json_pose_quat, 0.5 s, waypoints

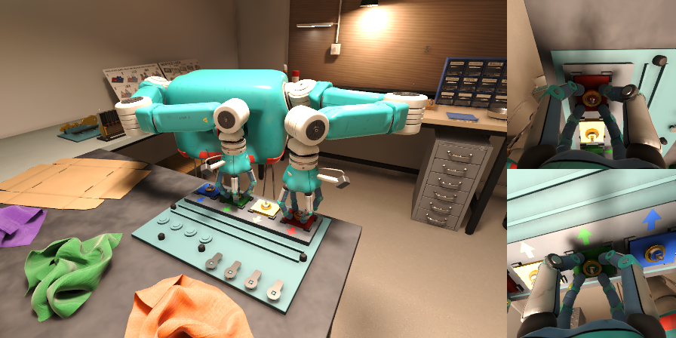R 395 128 847, 0 -1 -100, -97 -25 0, 33, tips 0 -23 124, 23 0 123, 0 23 124, -23 0 123. L 446 299 847, 2 -1 -100, 89 46 1, 33, tips 0 23 123, 23 0 123, 0 -23 123, -23 0 123. Base. Camera 954 319 1221, -86 -22 -46, -23 97 -3
{"right": {"position": [0.395, 0.128, 0.847], "rotation": [0.003, 0.791, -0.612, 0.001], "gripper": 0.033, "thumb": [0.000, -0.023, 0.124], "index": [0.023, 0.000, 0.123], "middle": [0.000, 0.023, 0.124], "ring": [-0.023, 0.000, 0.123]}, "left": {"position": [0.446, 0.299, 0.847], "rotation": [0.008, 0.519, 0.855, 0.001], "gripper": 0.033, "thumb": [0.000, 0.023, 0.123], "index": [0.023, 0.000, 0.123], "middle": [0.000, -0.023, 0.123], "ring": [-0.023, 0.000, 0.123]}, "base": [0.000, 0.000, 0.000]}

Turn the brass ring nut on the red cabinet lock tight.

{"right": {"position": [0.395, 0.128, 0.846], "rotation": [0.007, 0.988, -0.156, -0.002], "gripper": 0.026, "thumb": [0.000, -0.017, 0.124], "index": [0.018, 0.000, 0.123], "middle": [0.000, 0.017, 0.124], "ring": [-0.018, 0.000, 0.123]}, "left": {"position": [0.447, 0.299, 0.847], "rotation": [0.005, 0.046, 0.999, -0.002], "gripper": 0.028, "thumb": [0.000, 0.019, 0.123], "index": [0.019, 0.000, 0.123], "middle": [0.000, -0.019, 0.123], "ring": [-0.018, 0.000, 0.123]}}
